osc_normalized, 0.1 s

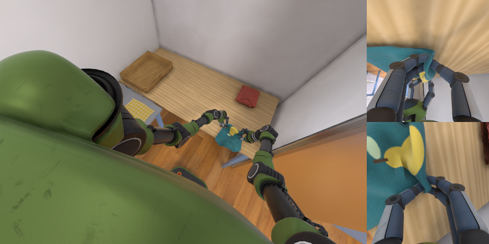R 645 -154 41, 47 34 -82, 89 -17 43, 0, tips 0 -12 144, 12 6 146, -12 2 146. L 644 -17 41, 10 -54 -83, 99 -4 15, 1, tips 0 10 144, 12 -7 146, -12 -8 146. Base. Camera 86 34 954, 38 25 -89, 55 -84 0

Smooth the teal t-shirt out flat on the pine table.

[0.006, 0.000, -0.004, 0.000, 0.000, 0.000, 1.00, 0.000, 0.000, 0.000, 0.000, 0.000, 0.000, 0.000, 0.000, 0.000, 0.005, 0.000, -0.002, 0.000, 0.000, 0.000, 1.00, 0.000, 0.000, 0.000, 0.000, 0.000, 0.000, 0.000, 0.000, 0.000, -0.003, 0.000, 0.000]
